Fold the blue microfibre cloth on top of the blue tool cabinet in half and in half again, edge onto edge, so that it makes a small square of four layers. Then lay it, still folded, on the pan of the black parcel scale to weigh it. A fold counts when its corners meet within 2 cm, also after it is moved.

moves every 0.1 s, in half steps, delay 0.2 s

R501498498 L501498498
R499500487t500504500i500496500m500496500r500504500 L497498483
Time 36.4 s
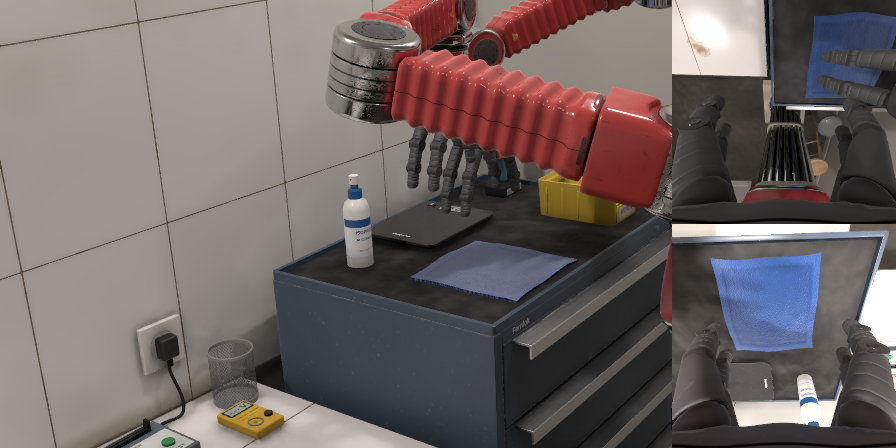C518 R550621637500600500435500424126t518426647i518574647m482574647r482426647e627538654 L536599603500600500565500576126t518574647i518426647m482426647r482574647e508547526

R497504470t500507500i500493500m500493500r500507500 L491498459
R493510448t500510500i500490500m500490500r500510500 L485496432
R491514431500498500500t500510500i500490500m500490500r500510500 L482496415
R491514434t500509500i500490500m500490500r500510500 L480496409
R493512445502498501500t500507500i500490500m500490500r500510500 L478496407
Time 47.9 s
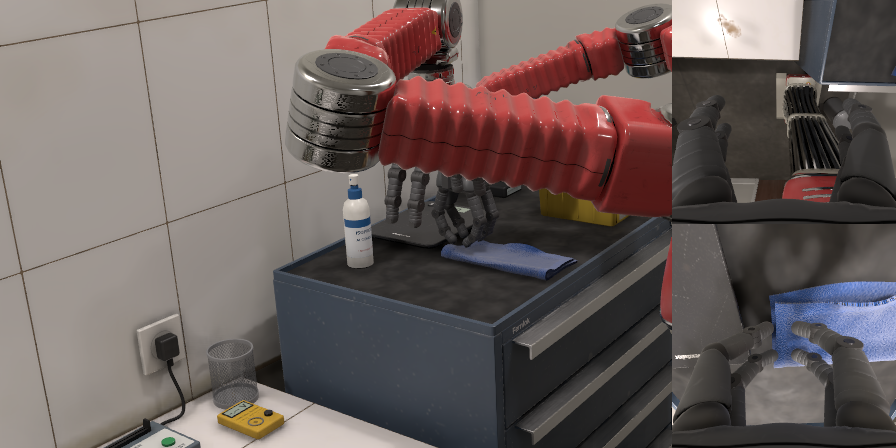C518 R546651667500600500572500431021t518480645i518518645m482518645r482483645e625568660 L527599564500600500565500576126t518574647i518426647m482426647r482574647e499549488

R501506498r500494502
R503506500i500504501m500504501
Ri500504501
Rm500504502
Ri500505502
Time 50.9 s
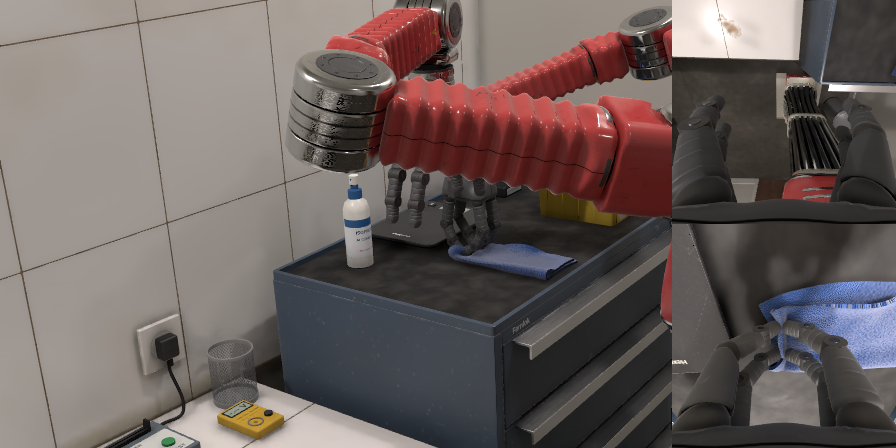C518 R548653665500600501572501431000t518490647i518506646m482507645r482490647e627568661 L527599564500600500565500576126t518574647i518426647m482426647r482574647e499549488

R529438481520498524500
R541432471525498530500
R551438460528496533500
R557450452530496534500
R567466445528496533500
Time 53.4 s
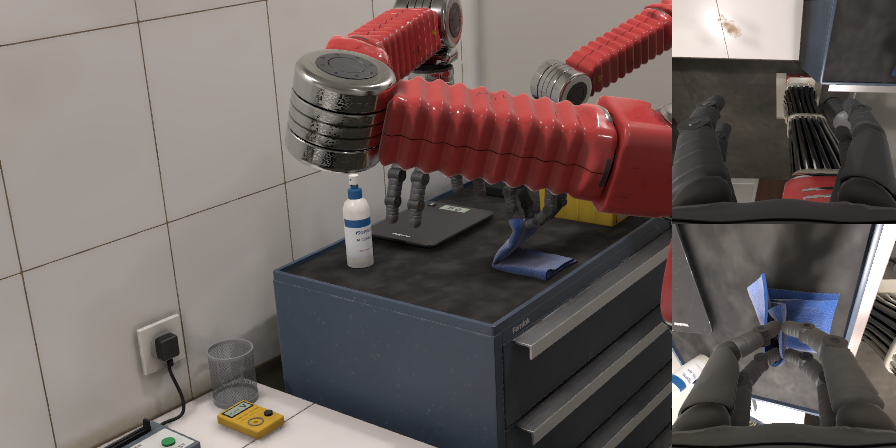C518 R569634649487598511575517436000t518490647i518505646m482507645r482490647e652554667 L527599564500600500565500576126t518574647i518426647m482426647r482574647e499549488

R453496537473504466500
R454504536475502470500
R458512534478502472500
R463518530480502476500
R466522527484502478500
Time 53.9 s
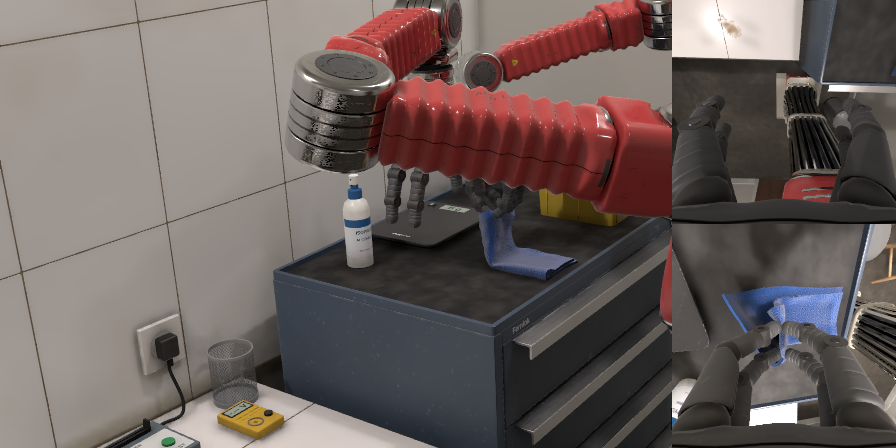C518 R558634657516598487573480435000t518490647i518506646m482507645r482490647e629559661 L527599564500600500565500576126t518574647i518426647m482426647r482574647e499549488

R472530524487502483500
R475534521491502486500
R479536522494502488500
R480540517496502492500
R485548514
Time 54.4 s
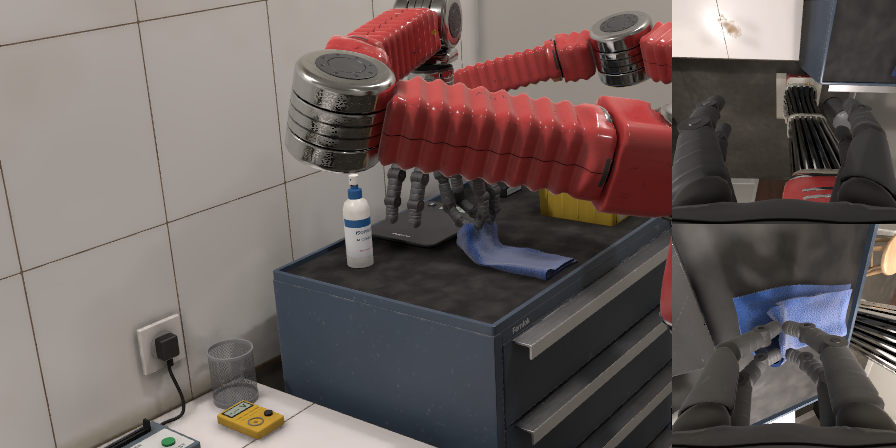C518 R551642663531592475567461437000t518491646i518506646m482508646r482491647e609571650 L527599564500600500565500576126t518574647i518426647m482426647r482574647e499549488

R491540509
R496518505
R500502500500500500500
R501496498
hold
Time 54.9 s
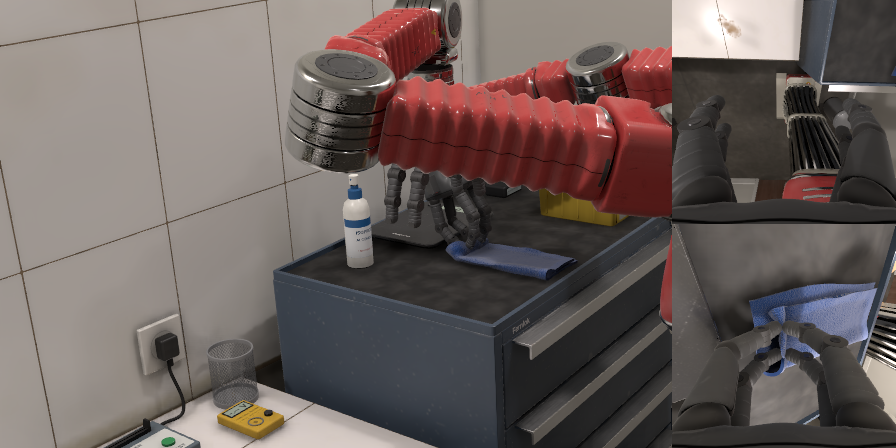C518 R549650665532591474566459437000t518491646i518506646m482508646r482491647e601579643 L527599564500600500565500576126t518574647i518426647m482426647r482574647e499549488

hold
R503494500t500520488i500472482m500473483r500529482
R503490500t500504496i500493494m500492495r500509494
R500488500504500505500t500486500i500516500m500514500r500487499
R499486502507500510500t500481501i500523501m500521501r500481500
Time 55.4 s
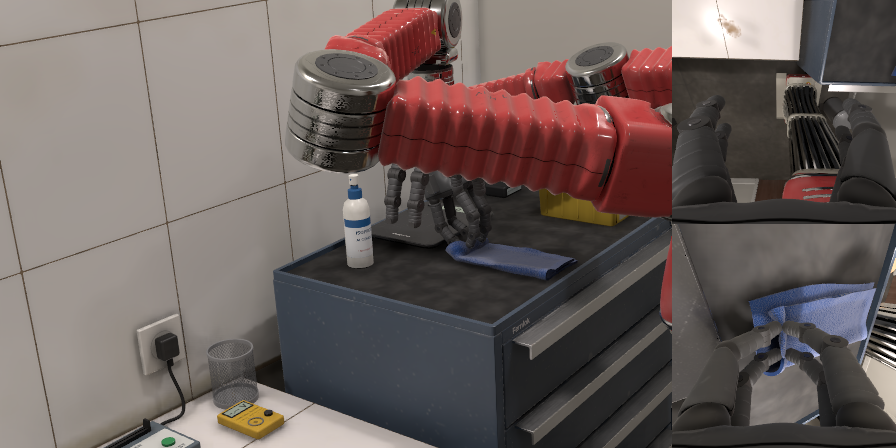C518 R549649665532591474566459438000t518490646i518506646m482508645r482490646e601578643 L527599564500600500565500576126t518574647i518426647m482426647r482574647e499549488

R498480503511500513500t500480502i500525502m500524502r500478501
R494476505512500514500t500490500i500514501m500514501r500487501
R486470509513500517500t500498500i500505500m500505500r500496500
R478464516513500517500
R484454518514500518500i500499500m500499500r500501500
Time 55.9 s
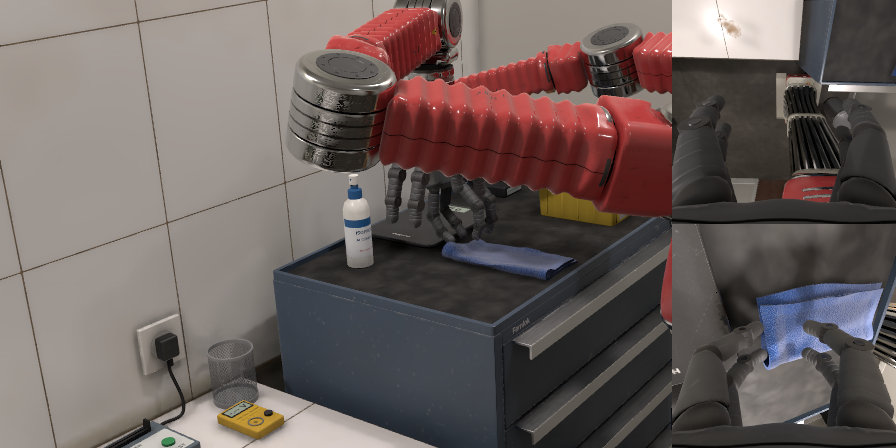C518 R546645667522596483570472435044t518470646i518530647m482530646r482470646e610571651 L527599564500600500565500576126t518574647i518426647m482426647r482574647e499549488

R497446518519500521500
R517450510520500524500
R535460503516500522500
R538474498511500515500
R528484496507500508500
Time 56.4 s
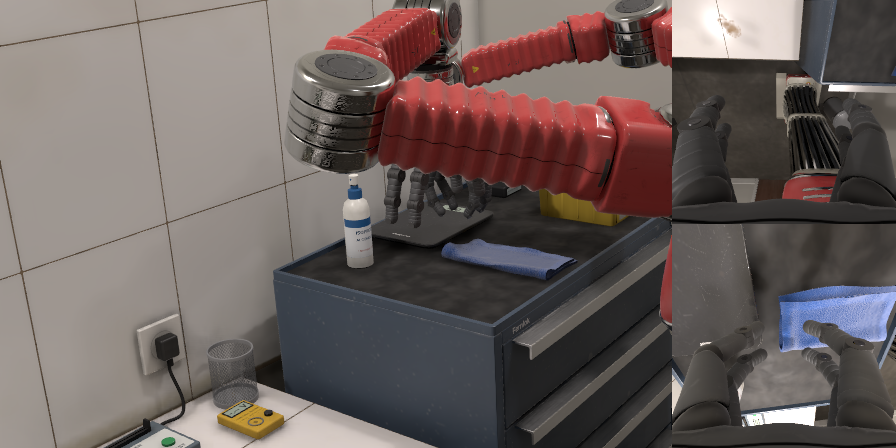C518 R547634671504600497573496432042t518471647i518529647m482529646r482471646e624560659 L527599564500600500565500576126t518574647i518426647m482426647r482574647e499549488

R514492495
R504496498
R504498501
hold
hold
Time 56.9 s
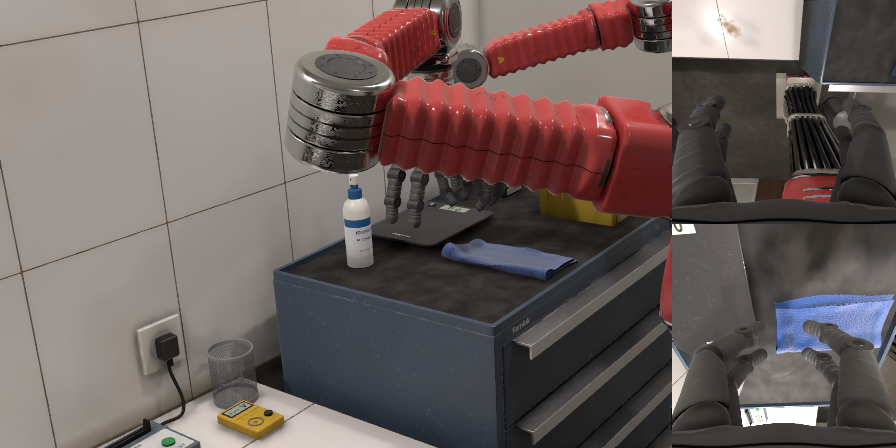C518 R550633670500600501573500432042t518471647i518529647m482529646r482471646e630557662 L527599564500600500565500576126t518574647i518426647m482426647r482574647e499549488

hold
Rt500501500
R496508495t500504500i500496500m500497500r500503500
R489528487497498498500t500503499i500495499m500496499r500504499
R486548482495498496500t500512497i500483496m500483496r500517496
